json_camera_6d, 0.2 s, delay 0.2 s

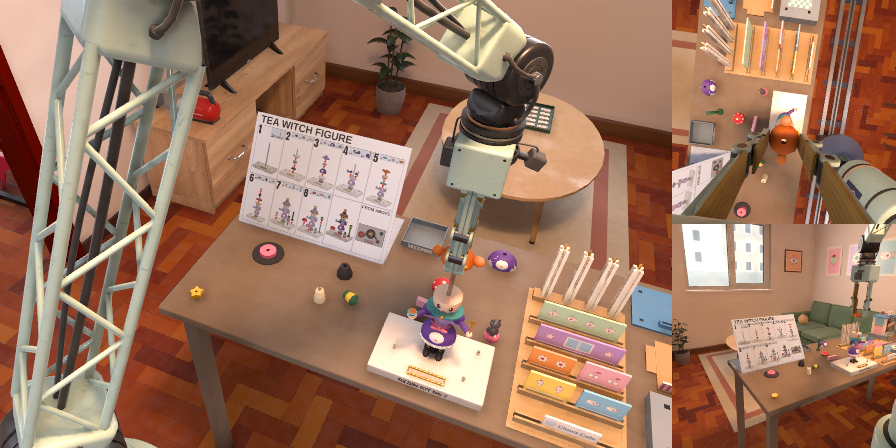R 216 44 909, -3 75 66, -38 60 -70, 57. Camera 956, 3 -75 -66
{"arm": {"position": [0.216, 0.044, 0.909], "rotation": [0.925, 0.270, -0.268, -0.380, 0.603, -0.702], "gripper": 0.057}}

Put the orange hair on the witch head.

{"arm": {"position": [0.216, 0.058, 0.922], "rotation": [0.924, 0.272, -0.268, -0.380, 0.603, -0.701], "gripper": 0.053}}
